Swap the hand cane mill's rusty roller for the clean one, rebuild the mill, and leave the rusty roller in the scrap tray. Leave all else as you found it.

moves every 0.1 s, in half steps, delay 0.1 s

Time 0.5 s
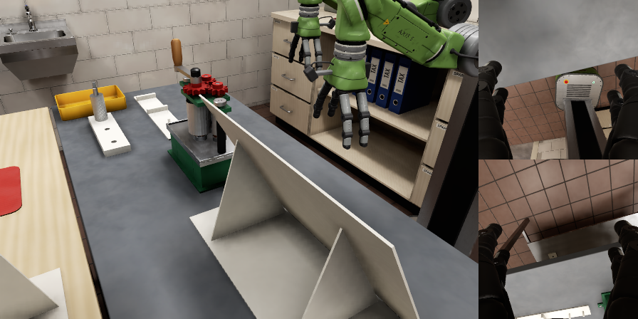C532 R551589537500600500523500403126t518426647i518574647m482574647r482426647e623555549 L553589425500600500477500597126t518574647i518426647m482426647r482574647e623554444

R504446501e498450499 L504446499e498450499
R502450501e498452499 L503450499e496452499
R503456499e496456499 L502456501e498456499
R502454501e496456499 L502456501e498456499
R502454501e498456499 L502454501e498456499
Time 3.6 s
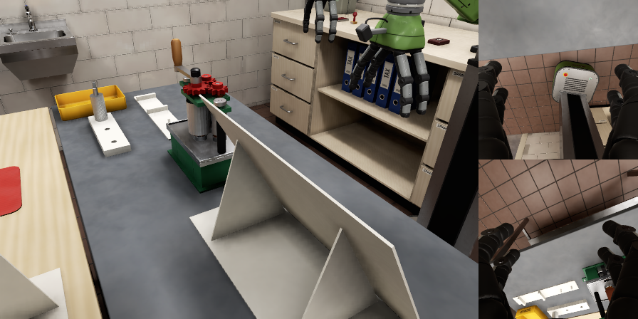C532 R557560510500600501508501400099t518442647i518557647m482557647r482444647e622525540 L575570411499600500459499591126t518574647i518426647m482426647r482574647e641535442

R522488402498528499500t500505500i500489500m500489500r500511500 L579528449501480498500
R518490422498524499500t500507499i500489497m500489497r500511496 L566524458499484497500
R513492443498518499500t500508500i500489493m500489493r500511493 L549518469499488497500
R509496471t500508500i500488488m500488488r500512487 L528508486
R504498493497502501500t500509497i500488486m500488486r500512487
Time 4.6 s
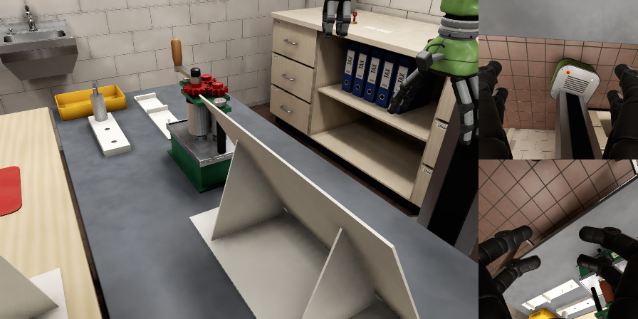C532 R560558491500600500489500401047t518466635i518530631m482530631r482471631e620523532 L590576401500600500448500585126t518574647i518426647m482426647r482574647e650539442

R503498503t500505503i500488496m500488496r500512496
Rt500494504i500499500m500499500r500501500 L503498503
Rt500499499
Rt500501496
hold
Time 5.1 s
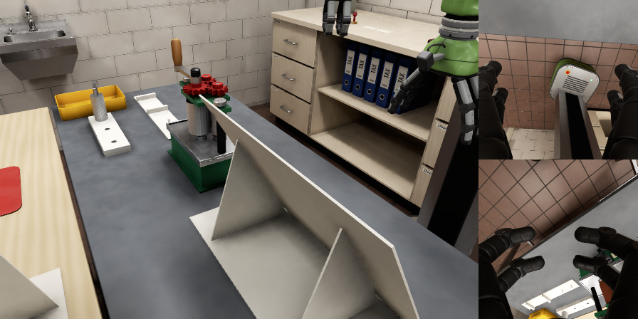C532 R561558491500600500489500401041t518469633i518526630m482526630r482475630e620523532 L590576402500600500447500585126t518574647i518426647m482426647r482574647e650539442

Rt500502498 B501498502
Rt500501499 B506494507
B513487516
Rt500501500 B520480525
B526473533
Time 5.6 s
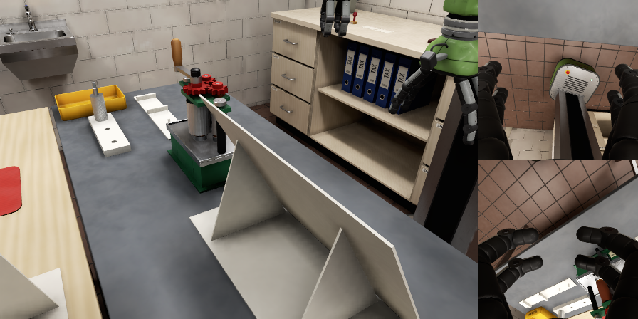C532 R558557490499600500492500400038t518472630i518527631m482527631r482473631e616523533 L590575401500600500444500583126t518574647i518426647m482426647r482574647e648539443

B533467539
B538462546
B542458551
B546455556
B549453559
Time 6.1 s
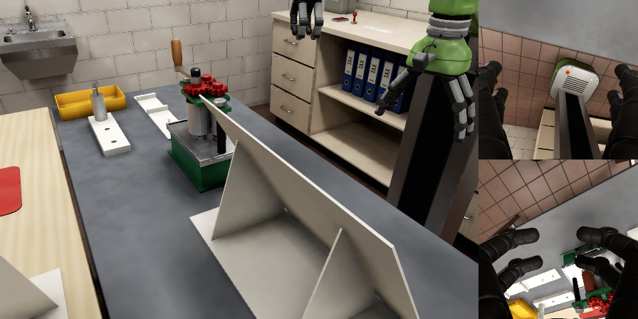C532 R536557483500600500511500401038t518473630i518527631m482527631r482473631e585523535 L584575401500600500430500572126t518574647i518426647m482426647r482574647e634539453

R502500501 B551451561
B551451561
B550452560
B548453559
B546455556
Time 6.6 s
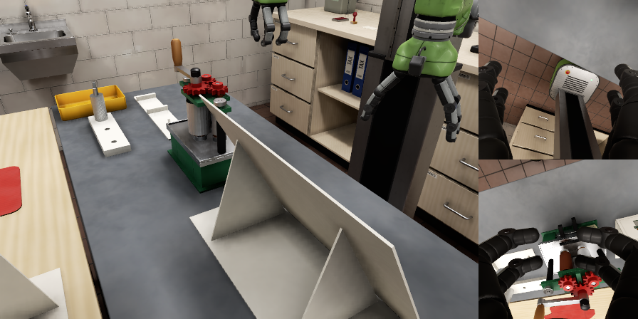C532 R514558470500600500530500405038t518473630i518527631m482527631r482473631e556523532 L577575400500600500417500556126t518574647i518426647m482426647r482574647e618539460

B542458551
B538463546
B532468540
B526474532
B520480524
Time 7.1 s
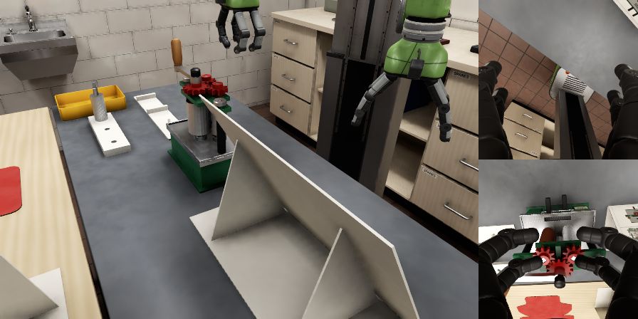C532 R498558456500600500546500411038t518473630i518527631m482527631r482473631e528523523 L573576397500600500409500541126t518574647i518426647m482426647r482574647e602539464

B513486516
B506493508
hold
hold
hold
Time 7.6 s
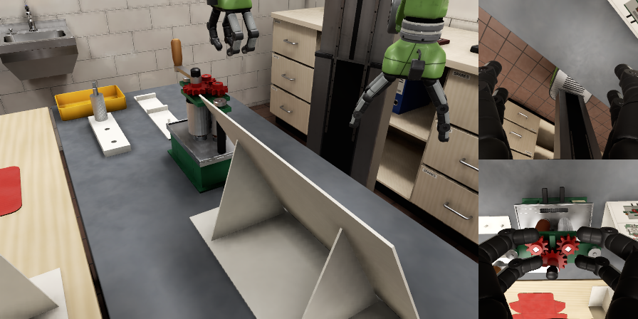C532 R496558452500600500550500413038t518473630i518527631m482527631r482473631e520523520 L572575397500600500407500537126t518574647i518426647m482426647r482574647e597539465

hold
hold
hold
hold
hold
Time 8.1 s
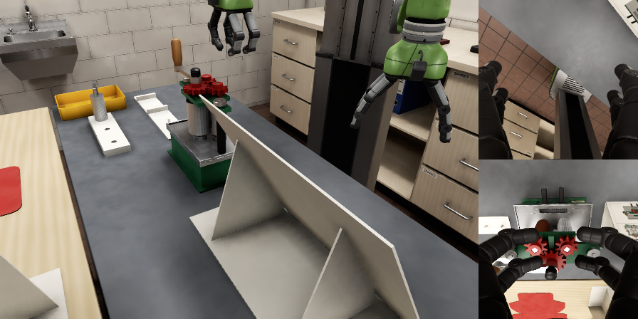C532 R496558452500600500550500413038t518473630i518527631m482527631r482473631e520523520 L572576396500600500407500537126t518574647i518426647m482426647r482574647e597539464

hold
hold
E494505
E474526
E444555
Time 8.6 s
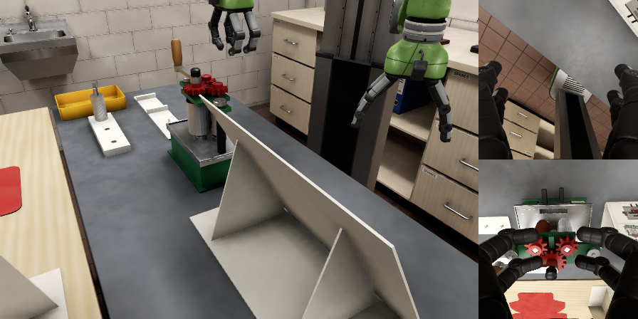C532 R496558452500600500550500413038t518473630i518527631m482527631r482473631e520523520 L573575396500600500407500537126t518574647i518426647m482426647r482574647e597539464

E420579
E414585
E431568
hold
hold
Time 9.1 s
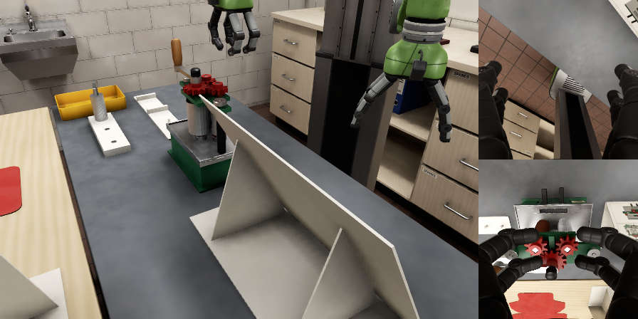C532 R496558452500600500550500413038t518473630i518527631m482527631r482473631e520523520 L572576396500600500407500537126t518574647i518426647m482426647r482574647e597539465

hold
hold
hold
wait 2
R483502497
R463506488
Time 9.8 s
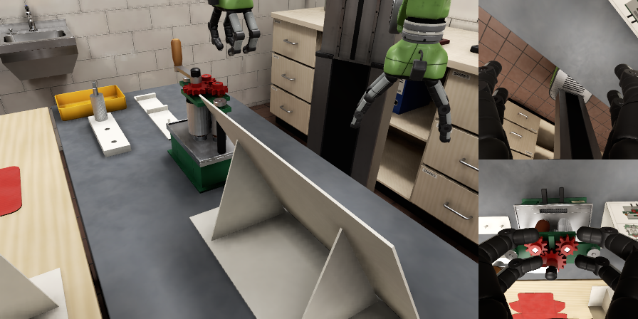C532 R496558452500600500550500413038t518473630i518527631m482527631r482473631e519523519 L572576396500600500407500537126t518574647i518426647m482426647r482574647e597539464

R441508478e469496469
R427510475e464490466
R423512473e460486466
R427512475e460486468
R440508480e468488475
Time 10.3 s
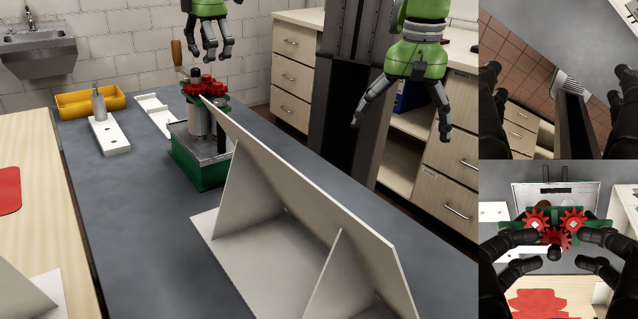C532 R481560446500600501550501413038t518473630i518527631m482527631r482473631e512521512 L572576396500600500407500537126t518574647i518426647m482426647r482574647e597539464

R459504488e476494482
R480500495e487500490
Re495502497
hold
R501500503
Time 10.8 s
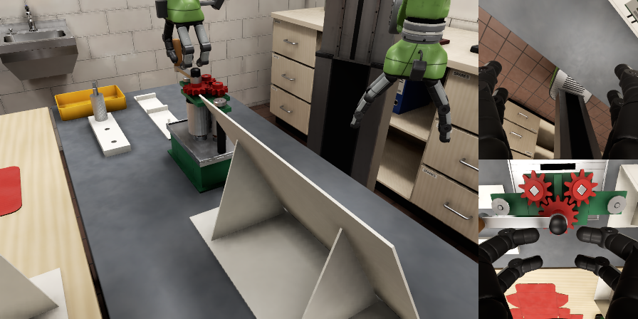C532 R471562442500600500550500413038t518473630i518527631m482527631r482473631e507519508 L572576396500600500407500537126t518574647i518426647m482426647r482574647e597539465

R499502502t500503500i500497500m500497500r500503500
R499512502500502500500t500502499i500496498m500496498r500504498
R499522502t500510496i500484493m500484493r500516493
R500528504t500501500i500499500m500499500r500501500
R502524505t500507498i500489496m500489496r500511496
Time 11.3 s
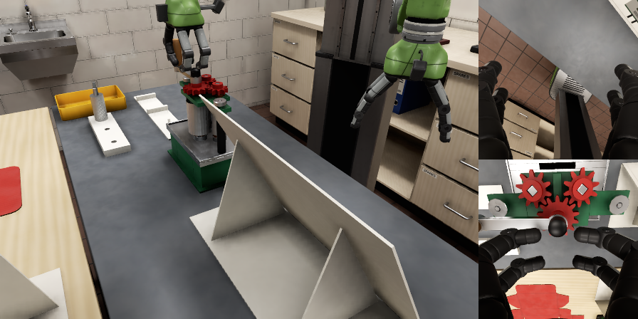C532 R471565442500600500549500413029t518477629i518522629m482522629r482478629e507521508 L572576396500600500407500537126t518574647i518426647m482426647r482574647e597539465

R501514503497500501500t500497503i500506504m500506504r500494504
R501504503
Rt500496502i500507504
Ri500503501m500503501
hold
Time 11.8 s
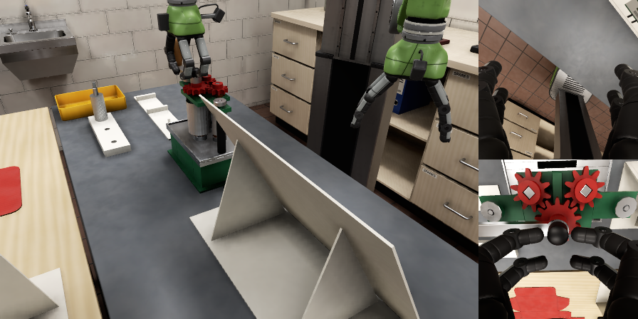C532 R471568442500600499549500413029t518477631i518522631m482522631r482478631e507524509 L572576396500600500407500537126t518574647i518426647m482426647r482574647e597539465

Rt500506500i500497500m500497500r500503500
Rt500507500i500495500m500495500r500505500
Ri500495500m500495500r500505500
Rt500503500i500495500m500495500r500505500
Rt500497500i500495500m500495500r500505500
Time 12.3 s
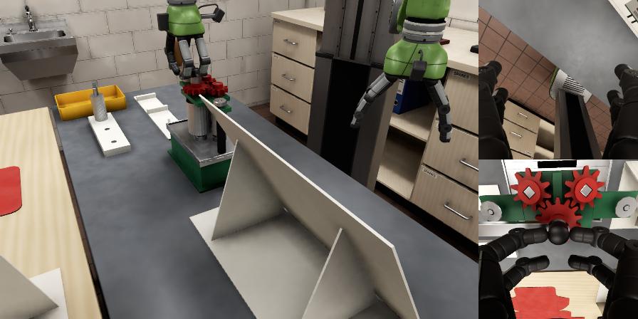C532 R471568442500600499549500413020t518483631i518519631m482518631r482482631e507524509 L572576396500600500407500537126t518574647i518426647m482426647r482574647e597539465

Ri500500499m500495500r500505500
Rm500495500r500505500
Rm500495500r500505500
Rm500495500r500505500
Rm500495500r500505500
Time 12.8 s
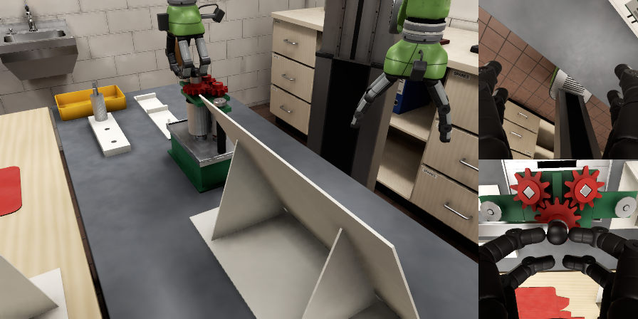C532 R471568442500600499549500413023t518480631i518518630m482511631r482489631e507524509 L572576396500600500407500537126t518574647i518426647m482426647r482574647e597539465

Rm500495500r500505500
Rm500495500r500505500
Rt500508497i500492497m500493495r500508495
Rt500505499i500498500m500497499r500503499
Rt500504500i500499501
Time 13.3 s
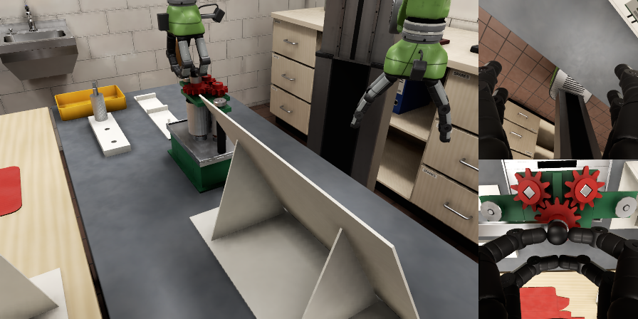C532 R471568442500600499549500413018t518482630i518517630m482506630r482494630e507524509 L572576396500600500407500537126t518574647i518426647m482426647r482574647e597539465

Rt500506497i500493496m500491495r500509495
Rt500511494i500483491m500483489r500517489
Rt500515491i500478486m500478483r500522483
hold
R501496503t500515491i500478487m500477483r500523483
R501488503m500478484r500522484
R501480503
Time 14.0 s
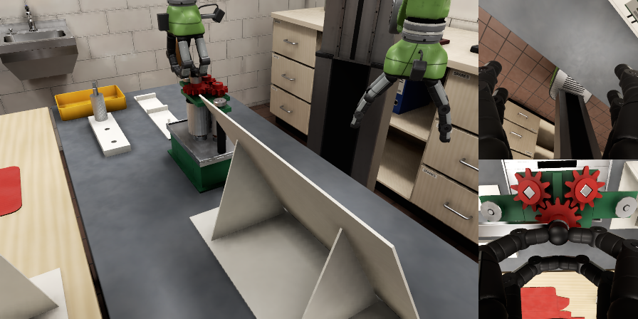C532 R471568442500600500549500413016t518485630i518517630m482505630r482495630e507524509 L572576396500600500407500537126t518574647i518426647m482426647r482574647e597539465

R501474503
R504476505
R518474513
R538476526
R562488542
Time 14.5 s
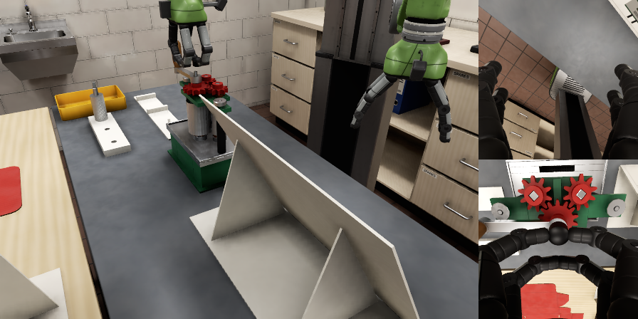C532 R475561444500600499549499413016t518485630i518517630m482505630r482495630e509521511 L572576396500600501407500537126t518574647i518426647m482426647r482574647e597539465

R578504553503500499500
R581530555
R574554548
R561576539
R550588533
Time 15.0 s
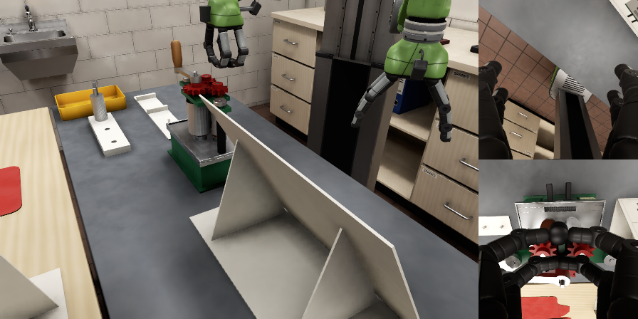C532 R494571456499600500549500413016t518485630i518517630m482505630r482495630e521531525 L573575397500600500407500537126t518574647i518426647m482426647r482574647e597539464

R545594530
R542594531
R544592532
R544590532e520544546
R545590530
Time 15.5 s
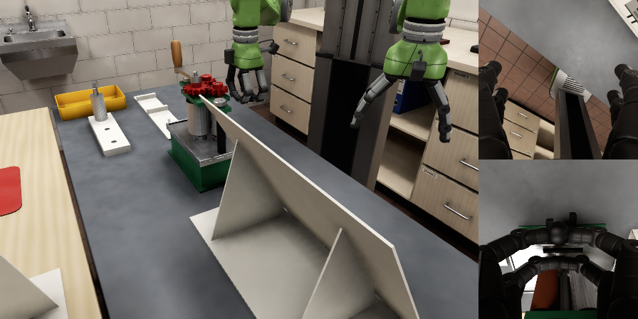C532 R504593463500600501549501413016t518485630i518517630m482505630r482495630e525544534 L572576396500600500407500537126t518574647i518426647m482426647r482574647e597539464

R545592530
R542592528
R540590527
R531580522
R522566517
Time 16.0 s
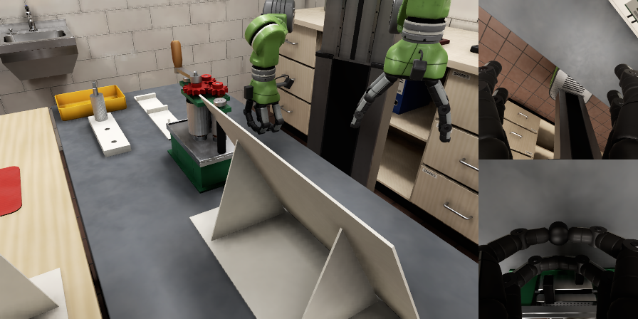C532 R515618470500600501549501413016t518485630i518517630m482505630r482495630e530554544 L572576396500600500407500537126t518574647i518426647m482426647r482574647e597539464

R512548511
R504532505
R501516503
Rt500511495i500482490m500483489r500517489
Rt500507497i500488494m500488493r500512493
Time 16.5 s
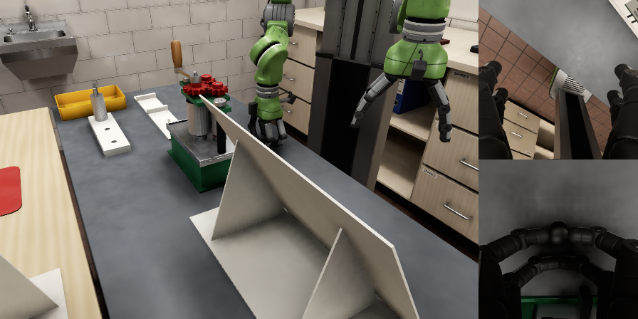C532 R517627471500600500549500413016t518485630i518517630m482505630r482495630e530558547 L572576396500600500407500537126t518574647i518426647m482426647r482574647e597539464

Rt500506497m500489494
Rt500505498i500491496m500491496r500509495
Rt500502499i500497499m500497498r500504498
Rt500500499i500501500m500500499r500500499
R500500500t500499499m500501499r500500499
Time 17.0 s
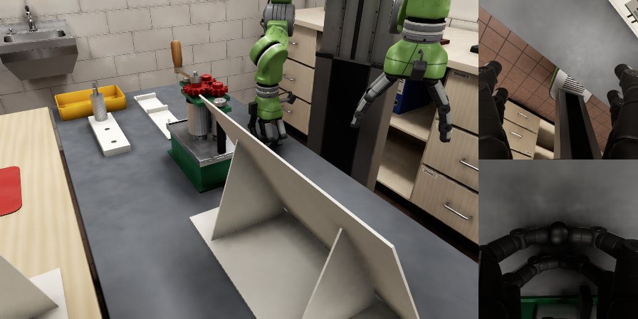C532 R517627471500600500549500413017t518484631i518517630m482506631r482494631e530558547 L572576396500600500407500537126t518574647i518426647m482426647r482574647e597539464

Rt500498499i500501499m500501499r500499499
Rt500498500i500502500m500502500r500498500
Rt500495500i500506500m500506500r500493500
Rt500491501i500511501m500515500r500484500
Rt500494500i500508500
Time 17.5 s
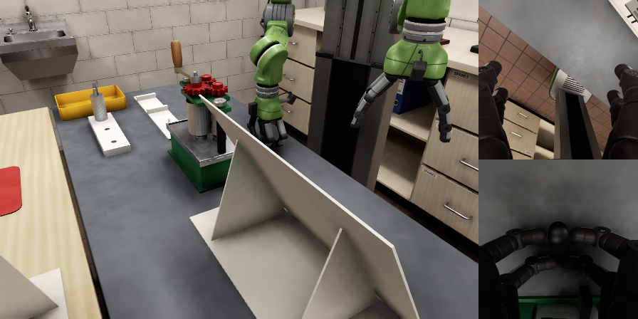C532 R517627471500600500549500413026t518479630i518522630m482510631r482490631e530558547 L572576396500600500407500537126t518574647i518426647m482426647r482574647e597539464

Rt500499500i500503500
Ri500498500
Ri500496500
Ri500496500
hold
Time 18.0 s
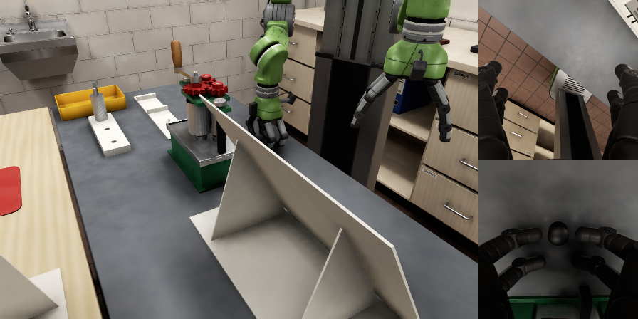C532 R517627471500600500549500413032t518477631i518525630m482523631r482477631e530558547 L572576396500600500407500537126t518574647i518426647m482426647r482574647e597539464

hold
hold
R501484503t500496500i500504500m500504500r500496500
R499466502500502500500
R499440497500514500500
R500418491500528500500
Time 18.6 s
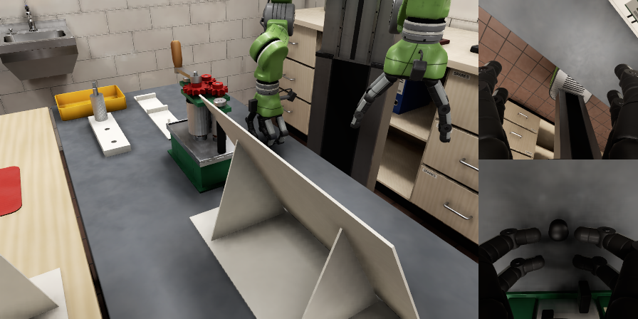C532 R517624471500600500549500413036t518474631i518526630m482525631r482475631e530557547 L572576396500600500407500537126t518574647i518426647m482426647r482574647e597539464

R501400487500538500500
R501392482500542500500
R501390482500542500500
R501392482501542498500
R499390481503544499500
